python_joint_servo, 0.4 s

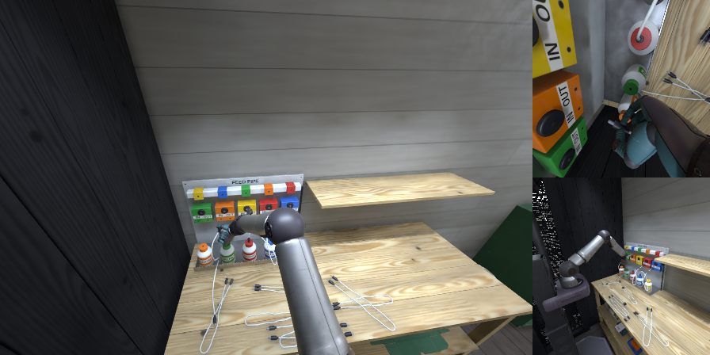R joints -10 59 11 69 48 25 92, 739 303 255, 53 84 -15, -1 -17 -98, 0, tips 19 37 106, 18 58 108, 6 45 63, -10 43 56, -22 42 50. Torso joints 835. Base. Camera 34 143 929, 87 -11 -47, -13 -99 0
arm.servo_j([-0.168, 1.036, 0.190, 1.198, 0.846, 0.429, 1.601])
arm.gripper.move(0.000)
arm.move_thumb(0.019, 0.037, 0.106)
arm.move_index(0.018, 0.058, 0.108)
arm.move_middle(0.006, 0.045, 0.063)
arm.move_ring(-0.010, 0.043, 0.056)
arm.move_little(-0.022, 0.042, 0.050)
torso.move(0.835)
base.move(0.000, 0.000, 0.000)

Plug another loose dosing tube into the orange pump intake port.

arm.servo_j([-0.213, 1.202, 0.092, 0.892, 0.793, 0.565, 1.722])
arm.move_thumb(0.023, 0.065, 0.083)
arm.move_index(0.026, 0.028, 0.082)
arm.move_ring(-0.010, 0.043, 0.055)
